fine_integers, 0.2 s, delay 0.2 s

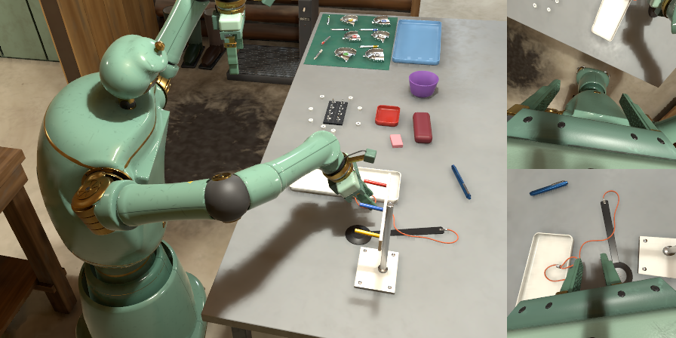R 716 -78 74, 58 8 -81, 13 -99 0, 33. L 399 103 375, 0 0 -100, 0 -100 0, 110. Camera 581 -1082 1051, -11 75 -65, 99 8 -8
71601,-7762,7383,-29446,-1922,-9428,3332,39913,10330,37526,31391,46,-33,11000

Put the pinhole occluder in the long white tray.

72724,-12566,5065,-29176,-1033,-10590,3333,39891,10321,37541,31400,47,-18,11000
